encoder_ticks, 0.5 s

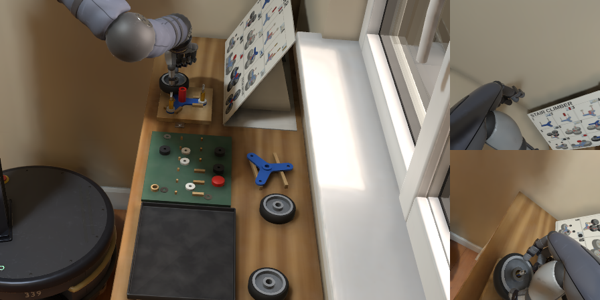R joints 56 47 -95 104 66 -31 -11, 426 -104 827, 0 0 -100, 34 94 0, 33, tips 15 13 125, 15 77 125, 6 44 75, -10 40 66, -21 39 60. L joints 87 -7 -36 71 26 -115 41, 608 -23 1315, 0 0 -100, -100 0 0, 96, tips 15 12 123, 21 -106 124, 4 -106 125, -13 -107 122, -28 -104 102. Torso joints 783. Camera 111 -1605 1815, 24 74 -63, 97 -24 8
2685,2586,968,3229,2799,1693,1920,33,15,13,125,15,77,125,6,44,75,-10,40,66,-21,39,60,3039,1972,1635,2860,2341,738,2515,96,15,12,123,21,-106,124,4,-106,125,-13,-107,122,-28,-104,102,783

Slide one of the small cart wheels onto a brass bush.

2678,2567,939,3183,2813,1728,1897,31,14,18,124,14,83,126,6,44,74,-10,41,66,-21,39,60,3042,1969,1635,2842,2341,748,2510,96,15,12,123,21,-106,124,4,-106,125,-13,-107,122,-28,-104,102,782
